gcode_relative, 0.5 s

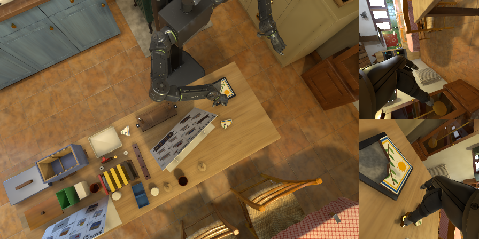R 539 -147 940, 27 -22 -94, 46 88 -8, 55, tips 13 -7 104, 13 85 105, 5 37 62, -9 34 55, -18 32 50. L 547 385 991, 44 63 -64, -82 57 0, 54, tips 12 7 104, 12 -85 105, 5 -36 62, -8 -34 55, -18 -33 50. Base. Camera 597 -561 2203, -13 12 -98, 68 73 0

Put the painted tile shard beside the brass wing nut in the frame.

T1 G91 G1 X32.1 Y-15.3 Z-2.5 A0.5 B-1.6 C-20.9 S55.0
